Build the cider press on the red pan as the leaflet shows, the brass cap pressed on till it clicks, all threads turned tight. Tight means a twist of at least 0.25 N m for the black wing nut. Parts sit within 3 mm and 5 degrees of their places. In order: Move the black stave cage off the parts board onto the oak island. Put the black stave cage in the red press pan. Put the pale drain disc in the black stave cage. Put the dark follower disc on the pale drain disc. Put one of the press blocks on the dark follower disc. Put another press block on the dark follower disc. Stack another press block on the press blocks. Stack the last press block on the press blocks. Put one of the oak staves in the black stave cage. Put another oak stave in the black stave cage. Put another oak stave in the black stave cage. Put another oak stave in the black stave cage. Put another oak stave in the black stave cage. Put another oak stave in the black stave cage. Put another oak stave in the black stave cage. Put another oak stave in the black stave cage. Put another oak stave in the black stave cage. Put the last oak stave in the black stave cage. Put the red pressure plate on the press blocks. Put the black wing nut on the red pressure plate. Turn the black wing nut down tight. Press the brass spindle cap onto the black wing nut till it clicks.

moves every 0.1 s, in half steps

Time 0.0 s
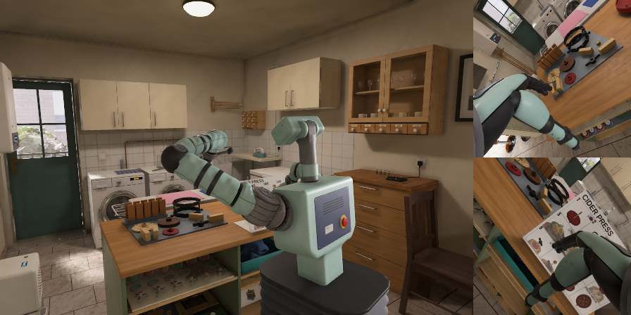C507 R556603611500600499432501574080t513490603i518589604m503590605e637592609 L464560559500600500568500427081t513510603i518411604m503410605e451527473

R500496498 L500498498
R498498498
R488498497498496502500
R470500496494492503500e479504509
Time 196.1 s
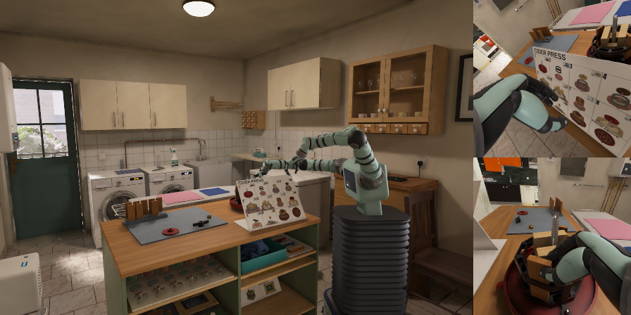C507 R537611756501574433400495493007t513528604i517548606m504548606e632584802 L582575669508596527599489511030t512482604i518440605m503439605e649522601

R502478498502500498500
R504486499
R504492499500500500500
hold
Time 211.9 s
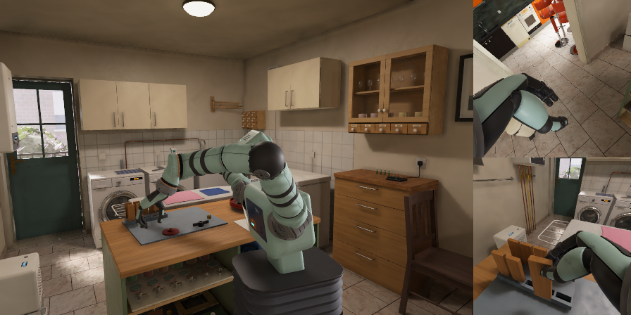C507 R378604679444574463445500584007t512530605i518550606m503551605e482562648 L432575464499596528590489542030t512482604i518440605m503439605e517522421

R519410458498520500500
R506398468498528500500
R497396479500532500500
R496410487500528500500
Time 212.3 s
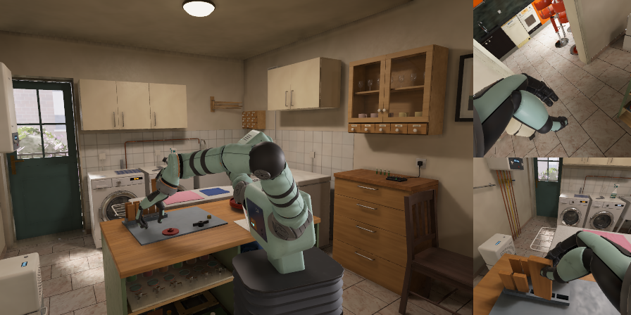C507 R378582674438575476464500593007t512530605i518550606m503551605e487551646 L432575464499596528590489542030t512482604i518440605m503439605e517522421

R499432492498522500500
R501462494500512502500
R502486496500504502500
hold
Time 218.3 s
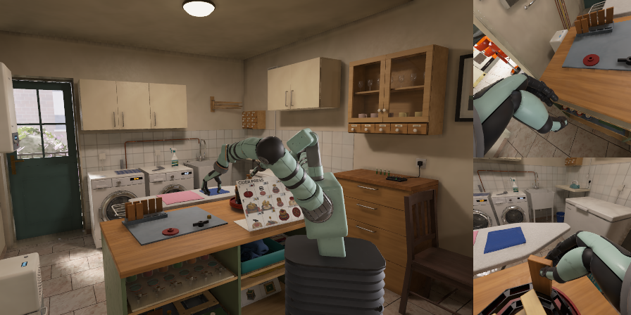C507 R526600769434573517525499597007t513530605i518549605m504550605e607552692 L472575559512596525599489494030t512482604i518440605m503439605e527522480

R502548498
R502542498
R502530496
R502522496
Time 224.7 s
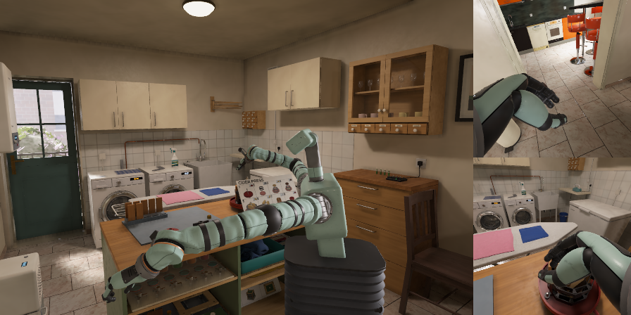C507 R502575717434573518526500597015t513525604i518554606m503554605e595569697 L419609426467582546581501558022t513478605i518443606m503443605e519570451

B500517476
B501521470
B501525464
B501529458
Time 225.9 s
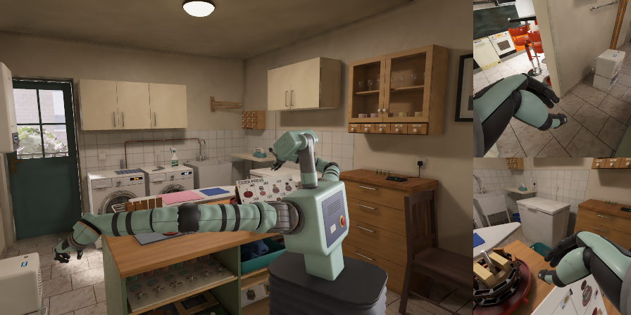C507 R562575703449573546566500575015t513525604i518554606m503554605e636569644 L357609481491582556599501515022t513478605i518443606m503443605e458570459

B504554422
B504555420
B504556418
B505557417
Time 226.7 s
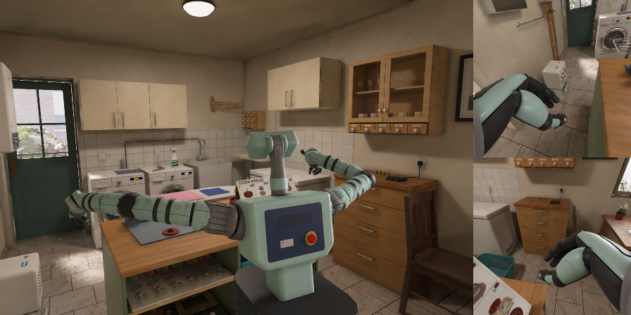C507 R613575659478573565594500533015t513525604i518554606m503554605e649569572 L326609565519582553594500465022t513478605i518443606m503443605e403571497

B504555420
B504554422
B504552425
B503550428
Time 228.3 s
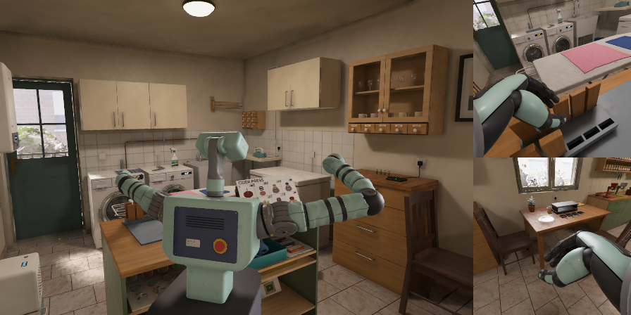C507 R636575576523573565595499468015t513525604i518554606m503554605e611569485 L353610679548582530552500415022t513478605i518443606m503443605e371570578

hold
hold
hold
hold
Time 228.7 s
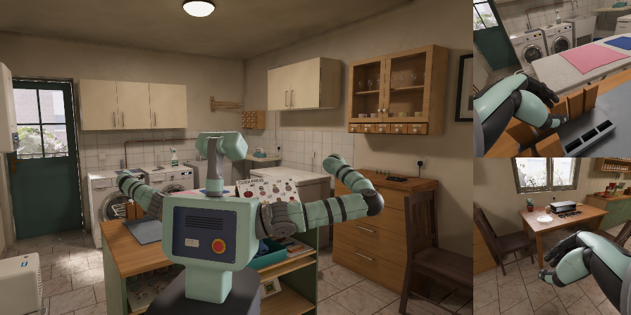C507 R637575575523573564594500467015t513525604i518554606m503554605e610569484 L354609680548582530552501414022t513478605i518443606m503443605e371570579

hold
hold
L490494481500498500500
L480492463500494500500
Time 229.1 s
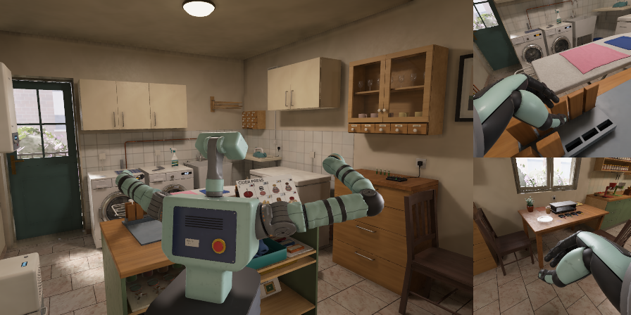C507 R637575575523573564594500467015t513525604i518554606m503554605e610569484 L353609679548582530552500415022t513478605i518443606m503443605e370569577

L476494453500494498500e462488453
L474502452500494498500e466496453
L480514467
L490520483500498500500
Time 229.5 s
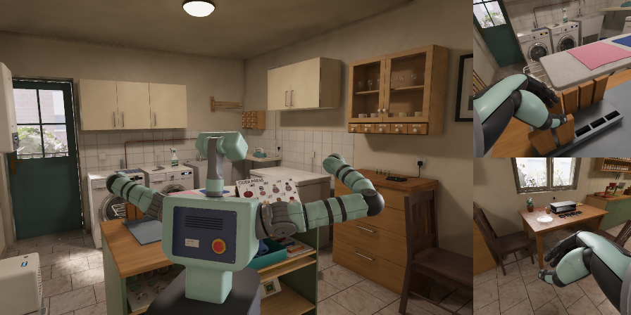C507 R637575575523573565594500467015t513525604i518554606m503554605e610568484 L347611670547582533556501417022t513478605i518443606m503443605e362567567

L499516492
hold
hold
hold
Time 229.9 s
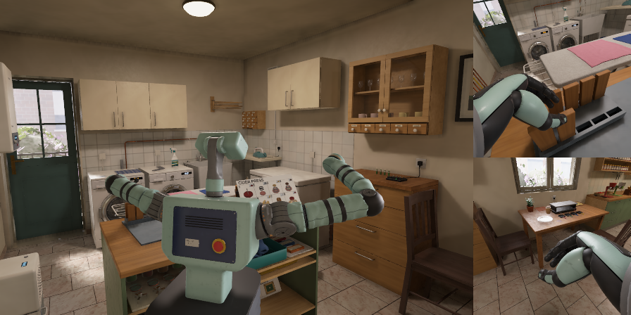C507 R637575575523573564594500467015t513525604i518554606m503554605e610569484 L347613670547582533557500417022t513478605i518443606m503443605e362567566

hold
L500496498
L500508500
L502528500498500500500
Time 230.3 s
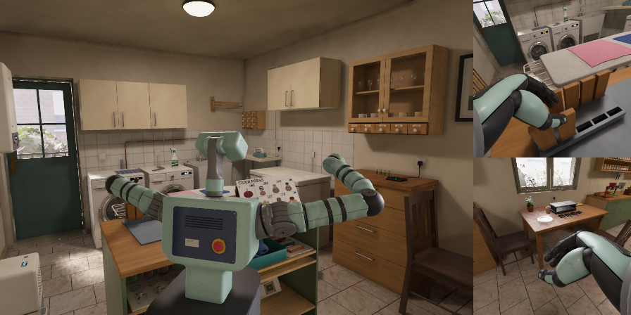C507 R637575575523573564594500467015t513525604i518554606m503554605e610569484 L347614670547582533556500417022t513478605i518443606m503443605e362568567

L502538498
L500536498e500524504
L500524498e499522506
L498510498
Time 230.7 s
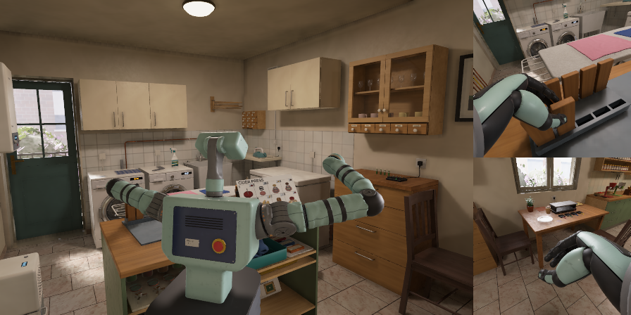C507 R637575575523573564594500467015t513525604i518554606m503554605e610569484 L347622670547582532556499417022t513478605i518443606m503443605e362572568

hold
hold
L502496496
hold
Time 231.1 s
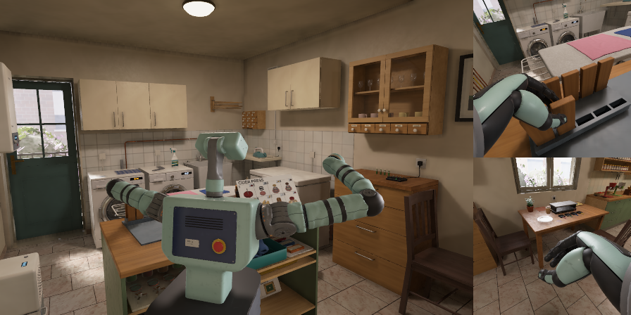C507 R637575575523573564594500467015t513525604i518554606m503554605e610569484 L347622670547582532556500417022t513478605i518443606m503443605e362572568

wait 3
L500494498
hold
L500496498
hold
hold
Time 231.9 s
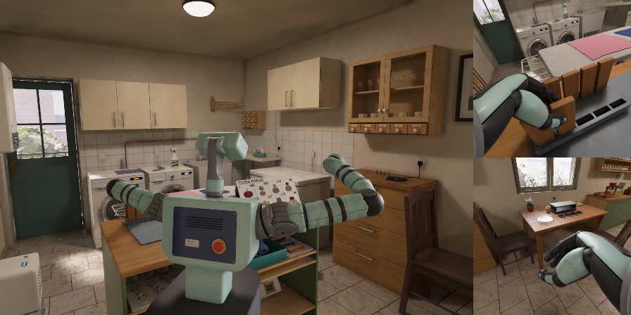C507 R637575575523573564594500467015t513525604i518554606m503554605e610569484 L347622670547582532557499417022t513478605i518443606m503443605e362572568

Lt500494500i500507500m500505500
hold
Lt500494500i500508499m500505500
Lt500494500i500508499m500505500
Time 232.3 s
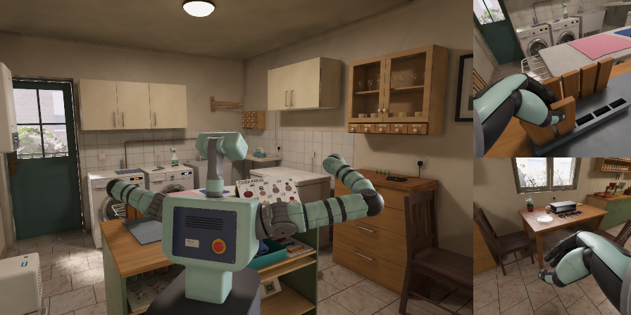C507 R637575575523573564594500467015t513525604i518554606m503554605e610569484 L347622670547582532556499417011t513473605i518450606m503448605e362572568

Lt500499500i500503500m500505500
Li500501500m500505500
Lt500494498i499504498m500501499
Lt501488497i499507498m500501499
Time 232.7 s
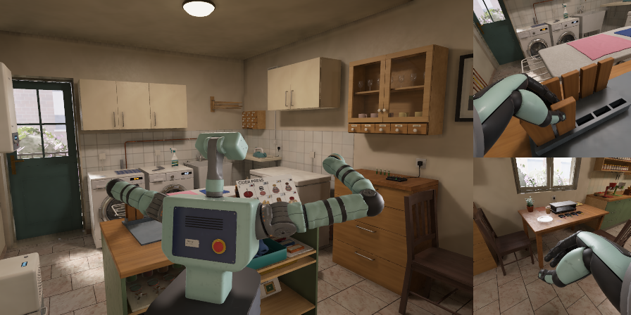C507 R637575575523573564594500467015t513525604i518554606m503554605e610569484 L347622670547582532557499417009t513473605i518452606m503451606e362572568

Lt501484495i499509497m500502498
Lt501484495i500510496m500504498
R498498488 L500484498
R492496469 L498464498t501486495
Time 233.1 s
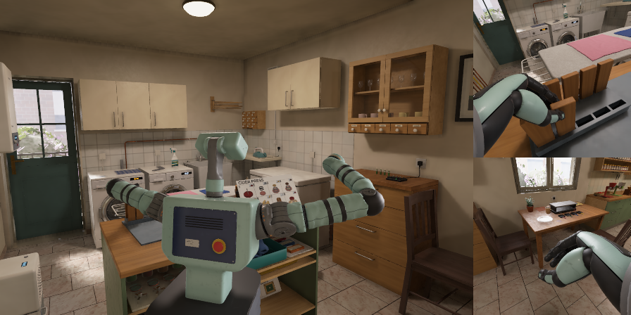C507 R636575574523573564594500467015t513525604i518554606m503554605e610568483 L347620670547582532556499417007t513471605i519452606m503451605e362572568

R490494467 L501448494
R495496479 L503442490
R501498492 L513444479
L529448459
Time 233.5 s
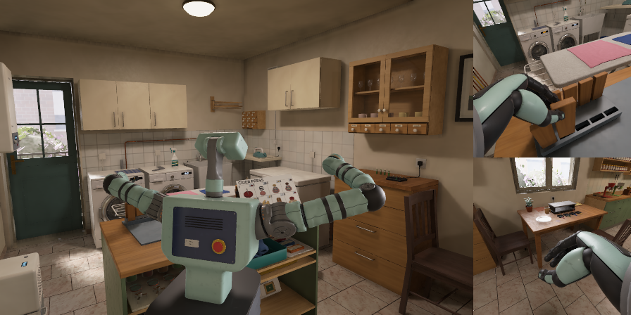C507 R635575570523573565594499467015t513525604i518554606m503554605e608562478 L349609667547582532557500418007t512471605i519452606m503451605e360567564

L544450451500506500500
L554454458500514500500
L562464473500524498500
L568474490500534498500
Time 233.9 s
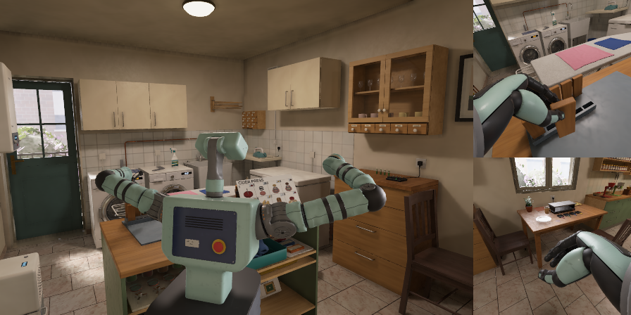C507 R635575570523573565594500467015t513525604i518554606m503554605e608562478 L361601659550582526546500411007t512471605i519452606m503451605e357560554

L570480501500538498500
L570480505498538498500
L570478503500538500500
L570478501500538500500
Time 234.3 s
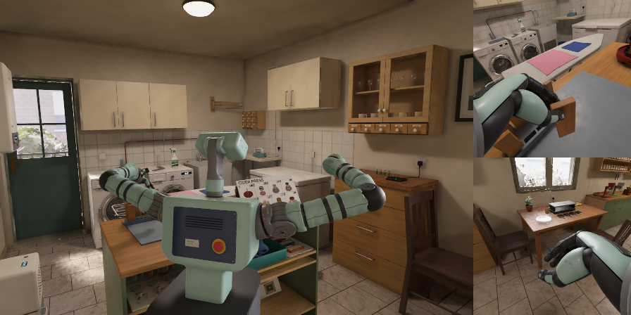C507 R635575571523573564594500467015t513525604i518554606m503554605e608562478 L377597660556583510518500402007t512471605i519452606m503451605e359561558

L570478501500538498500
L570478501500538498500
L568480500500536500500
L568480502500536500500
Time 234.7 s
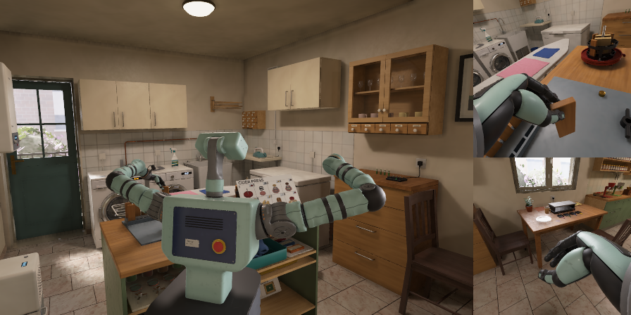C507 R635575570523573564594500467015t513525604i518554606m503554605e608562478 L393593660556582494490500401007t512471605i519452606m503451605e363563566

L562482502500532498500t503486496
L548486500500524498500
L531488498500516500500
hold
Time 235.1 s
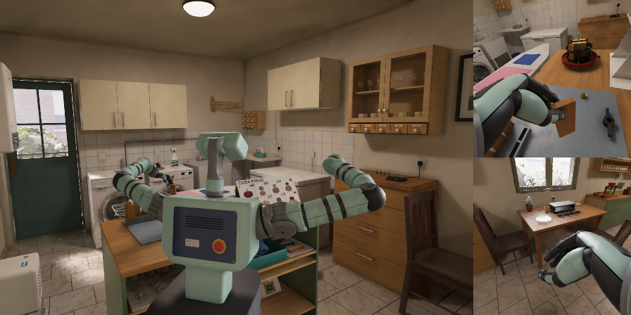C507 R635575570523573564594500467015t513525604i518554606m503554605e608562478 L402591661555582485474499404007t513472605i519452606m503451605e367565572

hold
hold
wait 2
L500498498
hold
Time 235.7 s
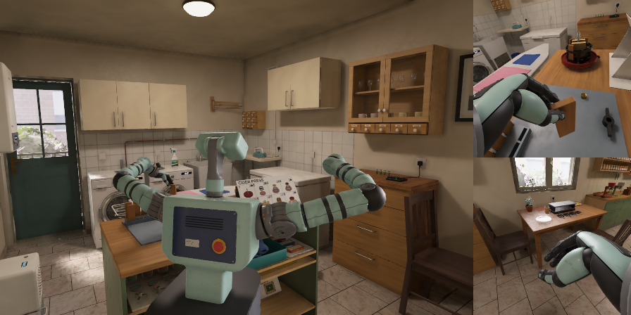C507 R635575570523573564594500467015t513525604i518554606m503554605e608562478 L402591661555582485474499404007t513472605i519452606m503451605e367565573

hold
hold
B503497500
B508492500
B514487501
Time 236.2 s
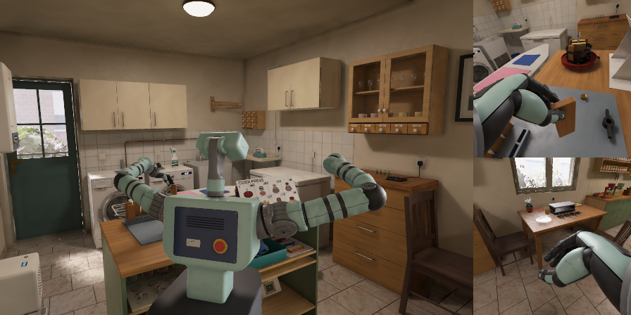C507 R637574571523573565594499467015t513525604i518554606m503554605e610562479 L403591662555582485474500403007t513472605i519452606m503451605e369565574

B520482502
B525476502
B529471502
B534467503
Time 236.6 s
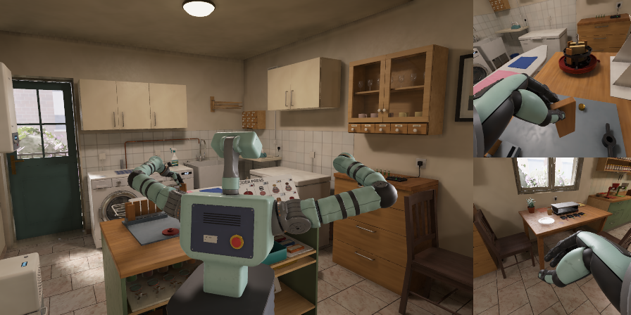C507 R652575581522573565595500468015t513525604i518554606m503554605e623563487 L418591670555582485474499403007t513472605i519452606m503451605e382565580

B538463504
B542460504
B545457503
B547455504
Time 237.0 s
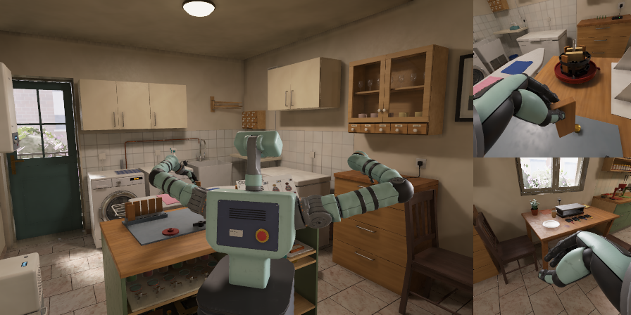C507 R674575596522573565595499469015t513525604i518554606m503554605e645562501 L439591682555582486476499403007t513472605i519452606m503451605e403565592

B549453504
B550452504
B550452504
B549453504
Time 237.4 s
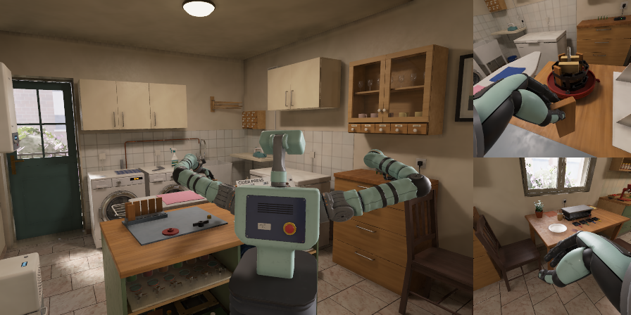C507 R700575613521573565595500470015t513525604i518554606m503554605e672562517 L463591696555582486477499403007t513472605i519452606m503451605e428565605

B548453504
B547455504
B545457504
B542460503
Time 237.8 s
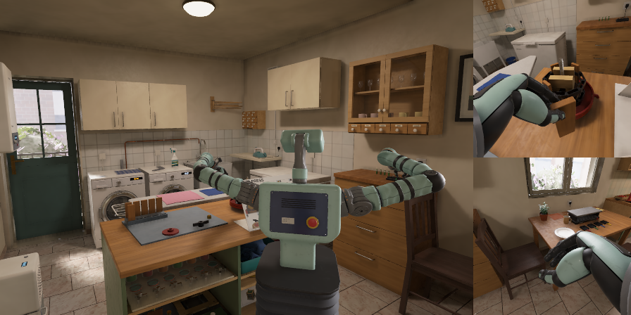C507 R723575630520573565596500471015t513525604i518554606m503554605e697562534 L486591710555582487478499402007t513472605i519452606m503451605e452565618

B538464503
B534468503
B529471503
B524476502
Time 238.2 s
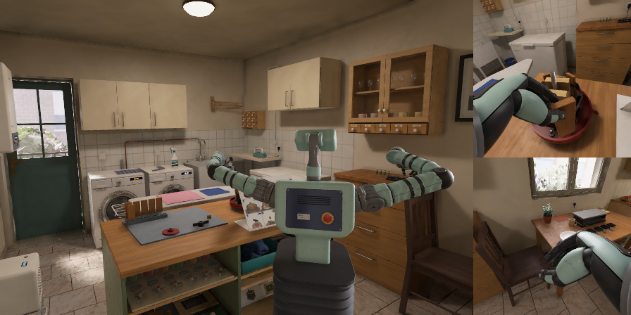C507 R740575641519573565596500472015t513525604i518554606m503554605e715562546 L502591719555582487479499402007t513472605i519452606m503451605e470565628

B519482501
B514487501
B508492501
hold
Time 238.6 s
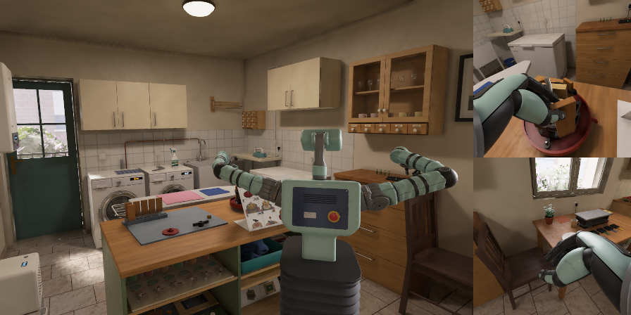C507 R746575646519573566596500472015t513525604i518554606m503554605e723561551 L508591723555582488479499402007t513472605i519452606m503451605e477565632

hold
hold
hold
hold
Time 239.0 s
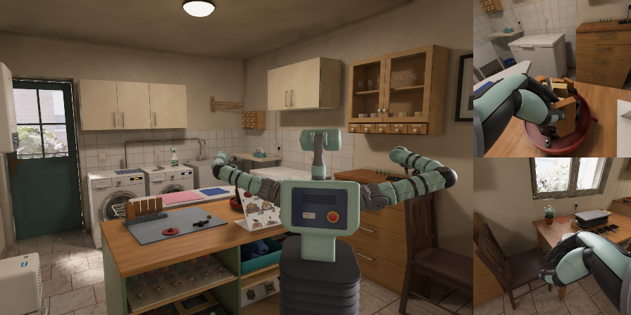C507 R745575645519573566596499472015t513525604i518554606m503554605e723562551 L507591722556582488479500402007t513472605i519452606m503451605e477565633

hold
hold
hold
L505484509498498500500
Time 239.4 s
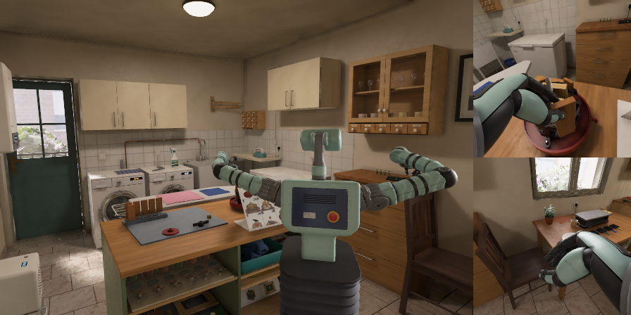C507 R745575645519573566596500472015t513525604i518554606m503554605e723562551 L507591723556582488479499402007t513472605i519452606m503451605e477565633

L511474526498496502500e528506538
L518480536496496501500e538514549
L517492538496496501500e540514549
L511508524498496502500e528518532
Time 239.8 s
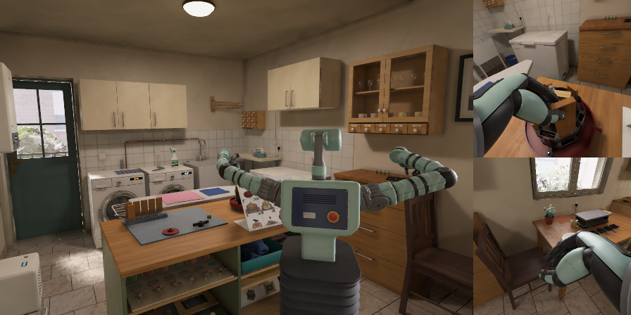C507 R745575645519573566596500472015t513525604i518554606m503554605e723562551 L510588731555582486482496402007t513472605i519452606m503451605e485567642

L505520507e506520513
L500514498e501516506
hold
hold
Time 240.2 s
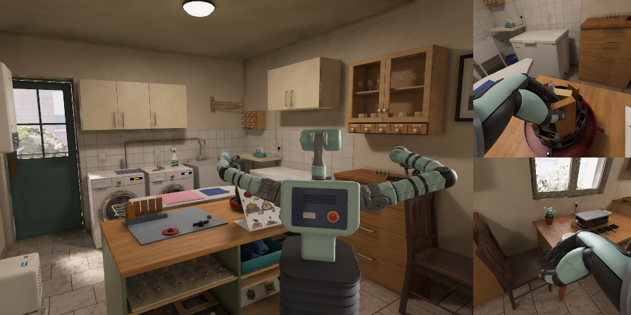C507 R745575645519573566596500472015t513525604i518554606m503554605e723562551 L510591731555582487483496402007t513472605i519452606m503451605e485570643

hold
hold
hold
L500498496
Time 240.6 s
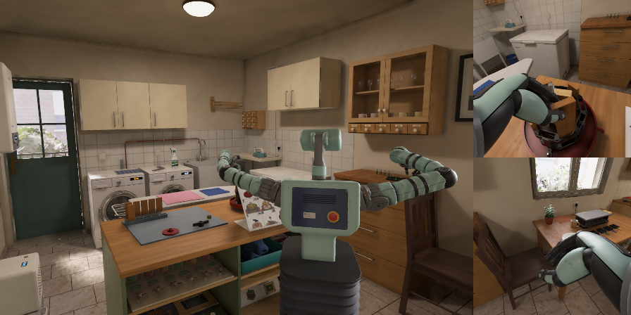C507 R745575645519573566596500472015t513525604i518554606m503554605e723562551 L511591732555582487483496402007t513472605i519452606m503451605e485570643

L500500496
L500504496
L500506498t502485495m501505498
L500508498
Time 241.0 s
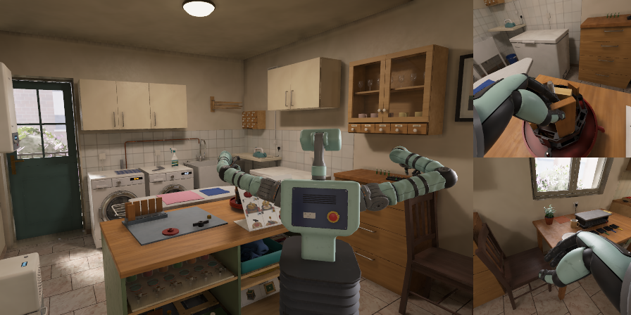C507 R745575645519573566596500472015t513525604i518554606m503554605e723562551 L511593731555582487483496402007t513472605i519452606m504451605e485570643

L500508498
L500506496
L500502496
hold
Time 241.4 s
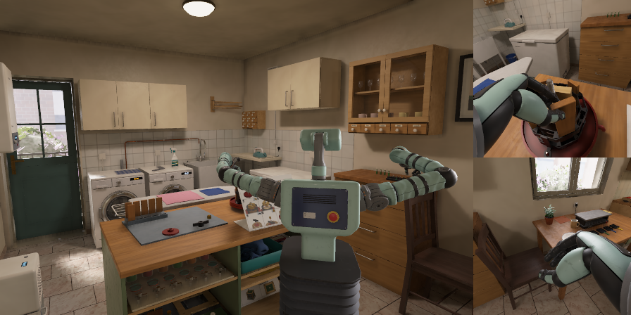C507 R745575645519573566596500472015t513525604i518554606m503554605e723562551 L511595731555582487483496402007t513472605i519452606m504451605e484571642

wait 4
L500496496
hold
hold
L500516498500502500500
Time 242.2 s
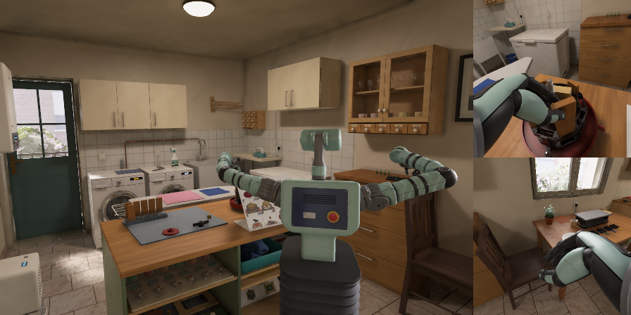C507 R745575645519573566596500472015t513525604i518554606m503554605e723562551 L511595731555582487483496402007t513472605i519452606m504451605e484571642

L500536500
L500546500
L500548498
L499542496e498532504
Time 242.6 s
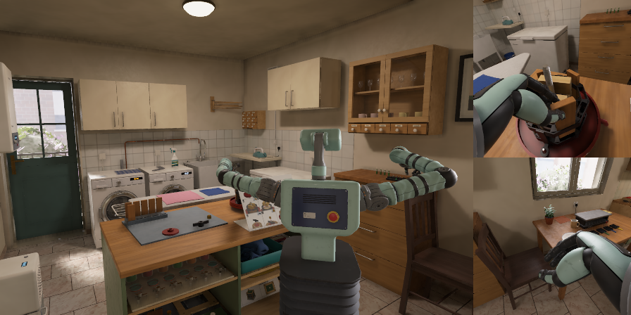C507 R745575645519573566596500472015t513525604i518554606m503554605e723562551 L511606732555582486482496402007t513472605i519452606m504451605e483576642

L500532496
L500524498
L500518498
L500518496
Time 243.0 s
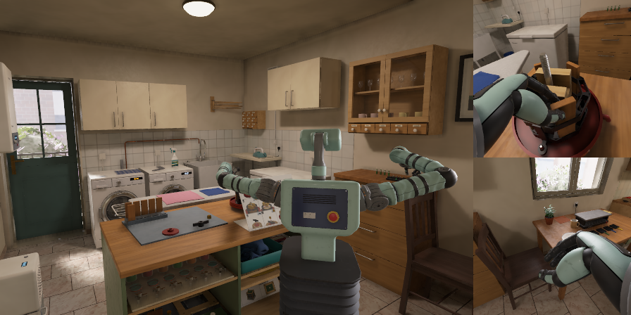C507 R745575645519573566596500472015t513525604i518554606m503554605e723562551 L511612732555582486482496402007t513472605i519452606m504451605e483580642

L500520496
L500512498
hold
L500498498498500500500
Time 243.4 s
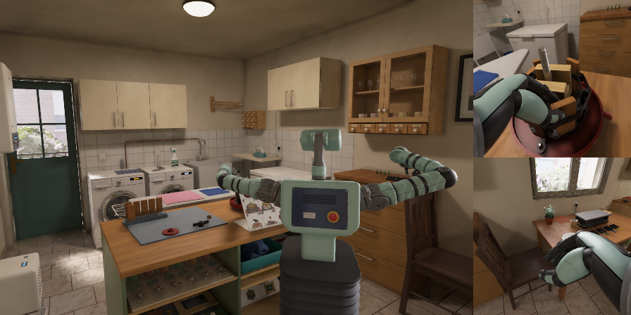C507 R745575645519573566596500472015t513525604i518554606m503554605e723562551 L511614732555582486482496402007t513472605i519452606m504451605e483581642

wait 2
Lt502488496i499507497m500503498
Lt501496499i499502499m500501499
Lt500501500i500499500m500499500
Lt500501500i500499500m500499500
Lt500502500i500498500m500498500
L500498496t500502500i500498500m500497500
